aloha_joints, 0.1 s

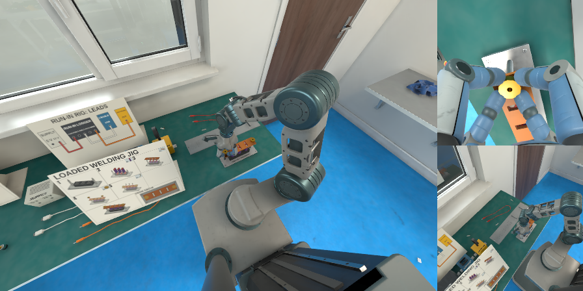R joints 91 -113 17 124 0 39 80, 351 -48 99, 0 0 -100, 53 -85 0, 23, tips 0 -22 156, 20 0 156, 0 21 156, -21 0 156. Torso joints 538. Base. Head -23 57. Camera 4 136 767, 50 -21 -84, -39 -92 0
[1.586, -1.970, 0.292, 2.172, 0.004, 0.681, 1.394, 0.14, 0.000, -0.022, 0.156, 0.020, 0.000, 0.156, 0.000, 0.021, 0.156, -0.021, 0.000, 0.156, 0.538, 0.000, 0.000, 0.000, -0.399, 1.000]

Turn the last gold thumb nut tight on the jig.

[1.617, -1.989, 0.296, 2.160, -0.004, 0.682, 1.911, 0.05, 0.000, -0.015, 0.153, 0.007, 0.000, 0.150, 0.000, 0.008, 0.150, -0.010, 0.000, 0.150, 0.539, 0.000, 0.000, 0.000, -0.398, 0.999]
